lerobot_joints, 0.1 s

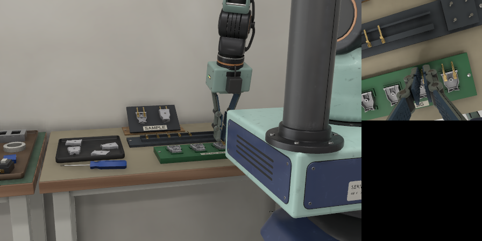R joints -21 29 -16 131 37 11 -27, 445 41 895, 21 0 -98, -2 -100 -1, 8. Torso joints 408. Base. Camera -486 393 1179, 94 -24 -25, -25 -97 1
{"j1.pos": -21.1, "j2.pos": 29.4, "j3.pos": -16.4, "j4.pos": 130.6, "j5.pos": 36.5, "j6.pos": 11.1, "j7.pos": -26.8, "grip.pos": 6, "t1.pos": 408.3, "forward.pos": 0.0, "left.pos": 0.0, "turn_left.pos": 0.0}

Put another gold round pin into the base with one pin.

{"j1.pos": -26.4, "j2.pos": 29.3, "j3.pos": -21.5, "j4.pos": 127.4, "j5.pos": 34.2, "j6.pos": 15.6, "j7.pos": -22.9, "grip.pos": 7, "t1.pos": 408.3, "forward.pos": 0.0, "left.pos": 0.0, "turn_left.pos": 0.0}
